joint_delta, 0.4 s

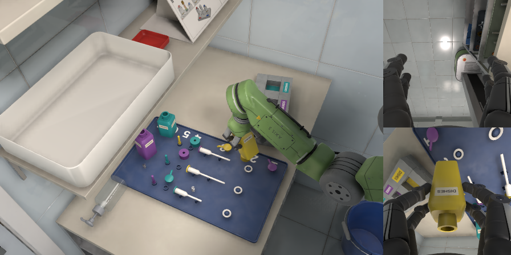R joints 10 -23 56 79 117 132 52, 450 -327 988, 7 -26 -96, 44 88 -20, 46, tips 18 -31 146, 18 31 146, -18 31 146, -18 -31 146. L joints 23 -17 86 42 56 -143 123, 470 360 1053, 0 0 -100, 0 -100 0, 126, tips 18 74 147, 18 -74 147, -18 -74 147, -18 74 147. Torso joints 836. Base. Camera 189 321 1873, 37 -52 -77, -86 -51 -7

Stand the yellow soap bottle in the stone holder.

R669508502510669432257485t500511497i500484496m500484496r500516496 L499504497498499500500500 B500500500
